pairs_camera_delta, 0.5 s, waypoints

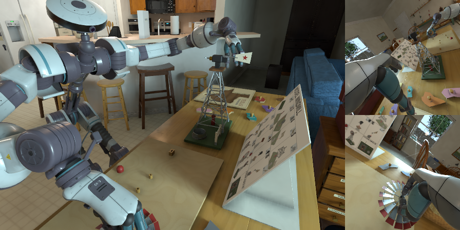R -101 265 435, 10 91 40, 87 12 -48, 3, tips 24 40 134, 27 72 136, 9 55 80. L 323 -276 1090, 5 99 16, -12 -15 98, 119, tips 21 14 152, 30 -130 154, 6 -130 154. Camera 491, -2 -90 -44

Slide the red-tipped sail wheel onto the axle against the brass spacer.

R: position x=+15 y=-62 z=+27 rotation rx=-6.1 ry=-2.3 rz=-4.8 grip=-3 thumb thumb_x=+1 thumb_y=+5 thumb_z=-2 index index_x=+1 index_y=-6 index_z=-2 middle middle_x=+0 middle_y=+1 middle_z=-1 | L: position x=+0 y=+0 z=+0 rotation rx=+0.3 ry=-0.3 rz=-0.2
